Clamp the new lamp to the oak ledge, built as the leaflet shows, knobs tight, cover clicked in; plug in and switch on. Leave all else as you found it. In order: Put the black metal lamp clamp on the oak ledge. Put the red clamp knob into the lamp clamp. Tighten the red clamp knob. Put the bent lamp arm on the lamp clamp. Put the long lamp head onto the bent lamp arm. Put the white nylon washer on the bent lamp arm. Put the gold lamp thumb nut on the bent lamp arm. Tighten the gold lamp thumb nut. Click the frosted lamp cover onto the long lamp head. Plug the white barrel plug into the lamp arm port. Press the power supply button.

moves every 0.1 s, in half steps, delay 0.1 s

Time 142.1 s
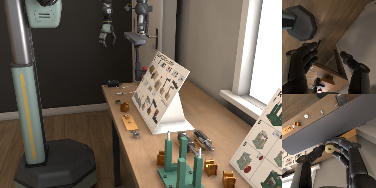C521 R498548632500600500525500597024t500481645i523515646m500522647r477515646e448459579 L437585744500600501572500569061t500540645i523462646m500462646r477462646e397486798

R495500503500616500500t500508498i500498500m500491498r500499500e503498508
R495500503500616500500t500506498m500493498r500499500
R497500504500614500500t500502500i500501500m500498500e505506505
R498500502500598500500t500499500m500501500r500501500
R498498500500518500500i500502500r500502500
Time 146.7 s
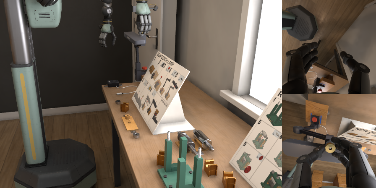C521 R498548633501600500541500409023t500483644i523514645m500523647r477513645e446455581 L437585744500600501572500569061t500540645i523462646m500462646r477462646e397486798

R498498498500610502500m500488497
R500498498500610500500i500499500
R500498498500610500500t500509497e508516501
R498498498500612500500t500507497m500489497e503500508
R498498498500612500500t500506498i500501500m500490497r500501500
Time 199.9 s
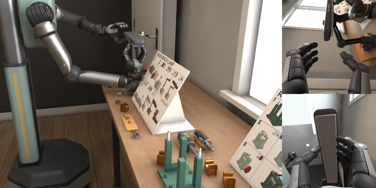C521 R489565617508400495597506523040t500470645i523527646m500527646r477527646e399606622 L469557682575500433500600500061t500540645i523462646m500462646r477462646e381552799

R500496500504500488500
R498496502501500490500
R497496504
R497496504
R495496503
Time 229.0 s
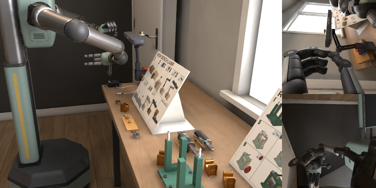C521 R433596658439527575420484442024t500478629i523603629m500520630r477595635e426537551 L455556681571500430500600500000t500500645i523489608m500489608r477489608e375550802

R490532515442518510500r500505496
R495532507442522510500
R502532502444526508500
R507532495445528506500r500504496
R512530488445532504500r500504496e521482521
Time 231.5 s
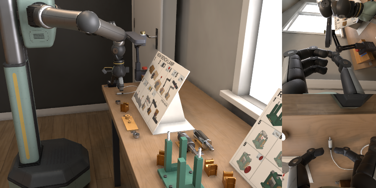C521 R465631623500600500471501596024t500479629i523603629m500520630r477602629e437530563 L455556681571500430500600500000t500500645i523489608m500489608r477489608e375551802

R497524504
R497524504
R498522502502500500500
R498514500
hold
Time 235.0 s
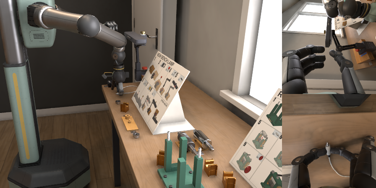C521 R465638624499600502472498596006t500486629i523595636m500509631r477595636e437533563 L455556681571500430500600500020t500517651i523473633m500479630r477473633e375551802

Lt500540491i500459488m500467502r500459488
Li500483490m500484498r500484491
Li500492494r500491493
Li500495496r500493495
R498500500500500500500 Li500496497
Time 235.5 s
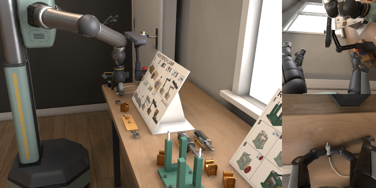C521 R465638624499600502472498596006t500486629i523595636m500509631r477595636e437533563 L455556681571500430500600500126t500573646i523402633m500426647r477401632e375551802

Li500497498
R500500498 Lt500501500
hold
R498500500500500500500
hold
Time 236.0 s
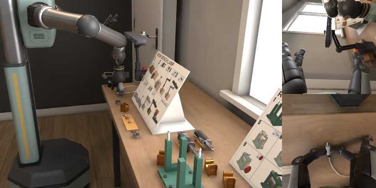C521 R465638625499600503472496596006t500486629i523592638m500509631r477592638e437533563 L455556681571500430500600500126t500576645i523398629m500426647r477398629e375551802

hold
hold
R498498500500500500500
hold
hold
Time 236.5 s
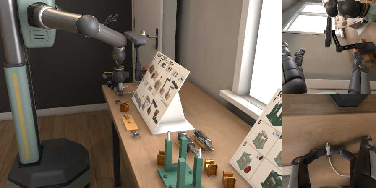C521 R464638625498600505472495596006t500486629i523591639m500509631r477591639e436533562 L455556681571500430500600500126t500576645i523398629m500426647r477398629e375551802

R500500500
Rt500504498m500493496 L498502500502500500500t500498500m500502500
R500502498494500497500t500502499i500499500m500497498r500499500 L492520497517506510500t500495500m500505500
R501506494490500497500t500499500i500501500m500500501r500501500 L487542494533510521500t500492500m500508500
Ri500499501m500501500 L486552496541512526500t500490500m500510500
R499506496494502499500t500499500r500499501 L487556494543512528500t500489500m500510500
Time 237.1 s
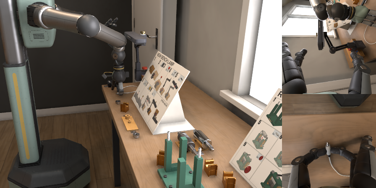C521 R465638624500600502471498596008t500485629i523593637m500511632r477593637e437533563 L453562679567518428491598517119t500569645i523398629m500433647r477397629e377545803

R498504498t500499500i500499501m500501499r500499501 L487556492543512528500t500491500m500511500e556432477
R496500499t500497500m500502499r500496503 L487556490543512528500t500493500m500511500e567430465
R494490499t500493500i500499501m500508499r500499501 L487556490545512528500t500494500m500511500e577434452
R492478497t500492500i500505496m500510500r500501499 L485558490545512528500t500494500m500511500e581440439
R487466494t500495500m500508500r500507494 L485558490543512526500t500493499m500511496e579444428
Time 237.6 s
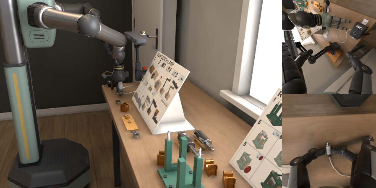C521 R464637623499600501472499596017t500481629i523593637m500515630r477593637e437533563 L450580677548561437472579555091t500558646i523398629m500449647r477397629e392528796

R481458489i500507494m500504500r500505496 L483560490545514526500t500493499m500511491
R474452480m500501500 L483558492545512528500t500492500m500511488
R473448474i500504496r500504497 L483556492545512528500t500492498m500510488
R474450468r500504497 L483556494543512526500t500491495m500510492
R475454462r500504497 L482558496543512526500t500490492m500510496
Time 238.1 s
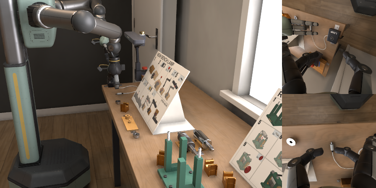C521 R459625619500600500472500596027t500477629i523599633m500521631r477597634e432528557 L446598676523591466466541585062t500547645i523398629m500468633r477397629e411516774

R478456457r500504496e470454470 L484558496541512526500t500491489m500510498e546488385
R478460457r500504496e468452471 L484560496539512524500t500490487m500506499
R488474472 L488560498530508518500t500490491m500505500
R493490491 L490558499518506513500t500492495m500503500
L496540501509504505500t500493499
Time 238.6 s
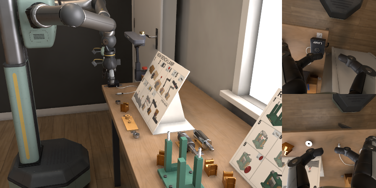C521 R454616609500600501472499596027t500477629i523598633m500521631r477602630e423520548 L443615676501600498470503595035t500531629i523398629m500478631r477397629e423515745

Lt500494501
Lt500493501
Lt500496499m500504498r500501501
Lt500500499m500501500r500500499
Lt500498500r500500499
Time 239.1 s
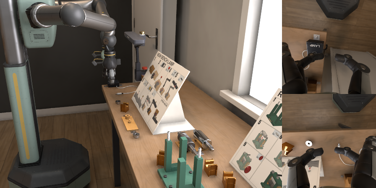C521 R454616609500600500472500596027t500477629i523598633m500521631r477602629e423520548 L443618676500600500471500596024t500523629i523398629m500481630r477398629e424518741

Lt500497499i500502502m500505498r500501501
R500498500 Lt500498500i500500499m500499500r500499500
Lt500499500
hold
Li500496496m500498501
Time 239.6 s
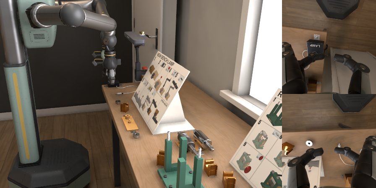C521 R455616609500600500472500596027t500477629i523598633m500521631r477602629e423520548 L443618676500600500471500596023t500522629i523401632m500481630r477397629e424518741

Li500496496
B500498500
B501490500
B501478500
L499500496 B501466500
Li500496496 B502456500
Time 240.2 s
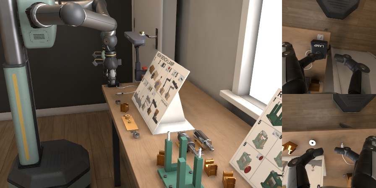C521 R456615604500600500472500596027t500477629i523598633m500521631r477602629e424520543 L444618671500600499471501596024t500522629i523401633m500480631r477397629e425518736

R499502494 B503449499
B503444499
Li500496496 B503443500
B503444500
B502450500
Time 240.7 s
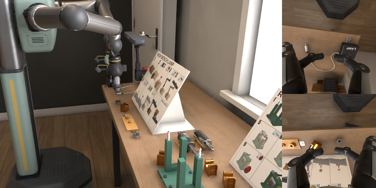C521 R465616574500600500472500596027t500477629i523598633m500521631r477602629e432520516 L453618642500600500471500596024t500522629i523402633m500480631r477397629e433518709

Li500496496 B502457500
B501466500
B501476499
B501488499
Li500496496
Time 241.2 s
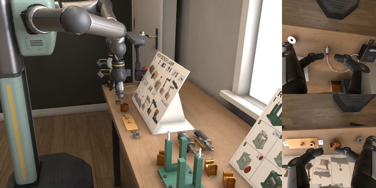C521 R470616555500600501473499596027t500477629i523598633m500521631r477602629e438520496 L458618623500600500471500596024t500522629i523402633m500480631r477397629e439518689

hold
hold
hold
Li500496496
hold
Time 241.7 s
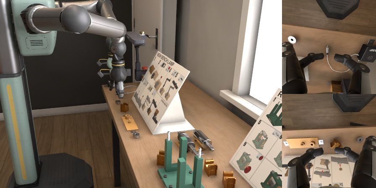C521 R470616556500600500473500596027t500477629i523598633m500521631r477602629e438520495 L458618623500600500471500596024t500522629i523402633m500480631r477397629e439518688

hold
hold
L511526506500498500500i500496496
L525554507
L527560506500498500500
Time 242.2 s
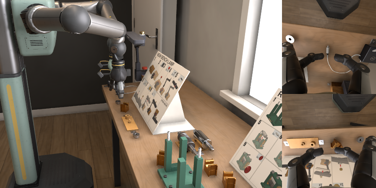C521 R470616556500600500473500596027t500477629i523598633m500521631r477602629e438520495 L460622624500600500470500595024t500522629i523403634m500480631r477397629e440519687

L523554507
L513542506498498498500i500496497
L503530505
L500524502
L500520500i500496496
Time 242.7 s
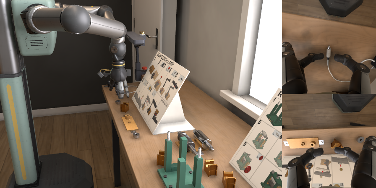C521 R470616556500600500473500596027t500477629i523598633m500521631r477602629e438520495 L465635625500600500469500595024t500522629i523401632m500480631r477397629e440528685

L498512502
L498502502i500496497
Li500498498
Li500496497
hold
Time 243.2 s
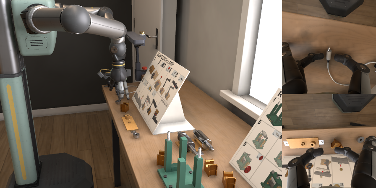C521 R470616556500600500473500596027t500477629i523598633m500521631r477602629e438520495 L465637624500600500469500595024t500522629i523399631m500480631r477397629e440530685

L498500500i500499499
L498500498
L496502499i500499499
hold
L498500502
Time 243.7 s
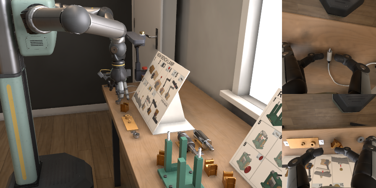C521 R470616556500600500473500596027t500477629i523598633m500521631r477602629e438520495 L465638624500600500469500595024t500522629i523399631m500480631r477397629e440531684

Lt500498500m500502500
L498500500t500495500m500505500
hold
L498502502t500496500m500505500
Lt500497500m500505500
Lm500505500
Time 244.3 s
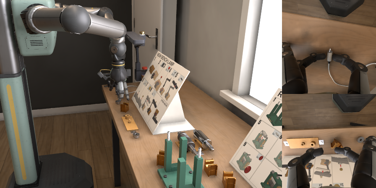C521 R470616556500600500473500596027t500477629i523598633m500521631r477602629e438520495 L465638624500600500469501595014t500517628i523399631m500485630r477397629e440531684

L498500502t500497500m500505500
Lt500497500m500505500
Lt500501500m500501500
Lt500499499i500500499m500503498r500501501
Lt500497498i500503502m500506496r500504504
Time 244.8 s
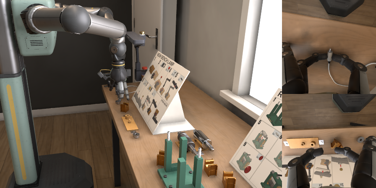C521 R470616556500600500473500596027t500477629i523598633m500521631r477602629e438520495 L465638624500600500469501595009t500516629i523399631m500490631r477397629e440531684

Lt500495497i500506505m500508495r500508506
Li500507506m500507496r500507506
Lt500494498i500508506m500508497r500506505
Lr500506505
Li500508506r500507505
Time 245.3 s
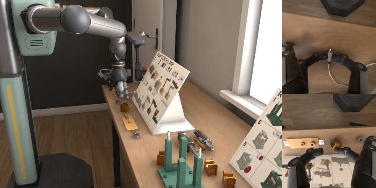C521 R470616556500600500473500596027t500477629i523598633m500521631r477602629e438520495 L465637624501600498469502595006t500515628i523403634m500491630r477402634e440531685

Li500506505m500509496r500508506
Lt500493497m500511494r500507505
L495490503506502503500t500490494m500516489
L493476505508504503500t500488493i500505504m500518488
R498498500 L488462502506514501500t500487492m500519487
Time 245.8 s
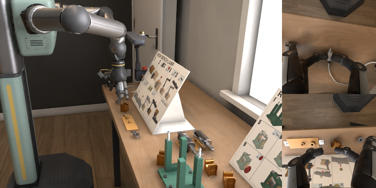C521 R470616556500600500473500596027t500477629i523598633m500521631r477602629e438520495 L465636624500600499470501595005t500514628i523409639m500491630r477409639e440530685

L484450502502528500500t500488493i500501501
L481448507500546498500t500488493r500499499
L480448511496564497500
L483454518493576495500e489446533
L485460524491584493500
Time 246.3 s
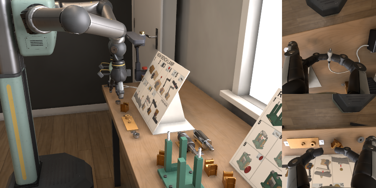C521 R470616555500600500473500596027t500477629i523598633m500521631r477602629e438520495 L460623626502600499511501599004t500514628i523412641m500491630r477415643e440520688

L486466528489584490500
L490470529487584488500
L494474529484582484500
L496478532483580479500e468480574
L499480534483576477500e461480577
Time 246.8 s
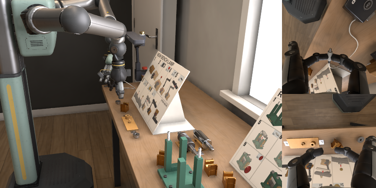C521 R470616555500600500473500596027t500477629i523598633m500521631r477602629e438520495 L458615633507598483579505561004t500514628i523412641m500491630r477416643e434509704

R497498508500494498500 L502480533481572475500
R490490541501462494500 L504482533480570471500
R483482578499426490500 L506484533480568467500
R479480596500410488500e551480555 L508486533481566465500
R479480598502408486500e547478557 L510486534481564463500
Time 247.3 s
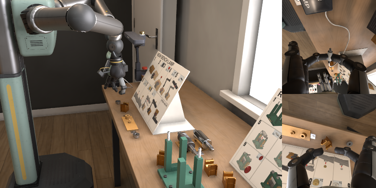C521 R468614567505600501439502579027t500477629i523598633m500521631r477602629e442519499 L459610640514590459599485499004t500514628i523412641m500491630r477416643e421508726

R479478594502408486500e543480556 L512488532481562459500
R481480592502410488500e542484562 L514490530482558455500e448538558
R487484595502412488500e541486568 L516492530482556453500e451544552
R491488600502414488500e539490570 L520492531485554449500e456546542
R495492600502416488500e536494574 L526494532485550448500e463546533
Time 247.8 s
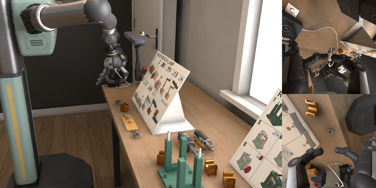C521 R464609594512599510401512505027t500477629i523598633m500521631r477602629e455514516 L464607648518574436570445455004t500514628i523412641m500491630r477416643e407515742

R498492601502418488500e532494575 L530496530485548448500e479534519
R501494599502422488500e527494570 L535498527489542450500e495526509
R500496593502424488500e523498570 L539500525492536455500e504522499
R495496584503434490500e517500565 L538498519494522469500
R489496569503448492500 L533498511496510485500
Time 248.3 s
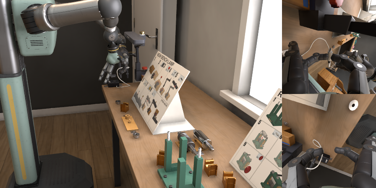C521 R464607621511597520426521437027t500477629i523598633m500521631r477602629e463512537 L474606655519558421518418445004t500514628i523412641m500491630r477416643e402523747

R491498539501470496500 L518498502
hold
L498498498500500500500
hold
hold
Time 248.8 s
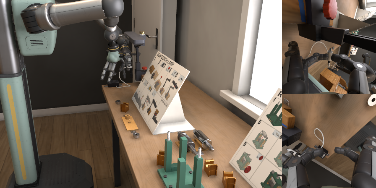C521 R463607628509597522439523424027t500477629i523598633m500521631r477602629e465511545 L477606656519556419514417446004t500514628i523412641m500491630r477416643e404524746

hold
L498498500
L498498498
R499498496
hold
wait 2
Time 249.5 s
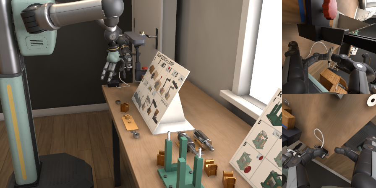C521 R463607628509597522439523424027t500477629i523598633m500521631r477602629e465511544 L478606656519556419514417446004t500514628i523412641m500491630r477416643e404524746

Lt500486491m500521486
L502496498502502500500t500484489m500524482
L508494497506502501500
L511492495506502501500t500484489m500525482
L508492497504502501500
L508494499504500501500
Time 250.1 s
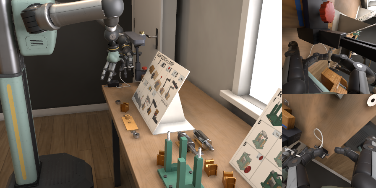C521 R463607628509597522439523424027t500477629i523598633m500521631r477602629e465511544 L479605656518558421513419443004t500513628i523412641m500491630r477416643e406523744

L510496499504500501500
L510496499
L508498499
L508498501
L508498503
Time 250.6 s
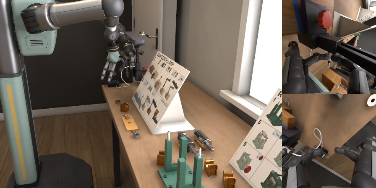C521 R463607628509597522439523424027t500477629i523598633m500521631r477602629e465511544 L482605656517560422514420441004t500513628i523412641m500491630r477416643e408522743

L510498501
L514498502
L516498504
L518498504
hold
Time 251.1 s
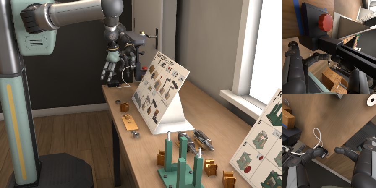C521 R463607628510597522439523424027t500477629i523598633m500521631r477602629e465511544 L484605657517560422514420441004t500513628i523412641m500491630r477416643e409522742

hold
L514498504
L516498504
L512498502
L514498504
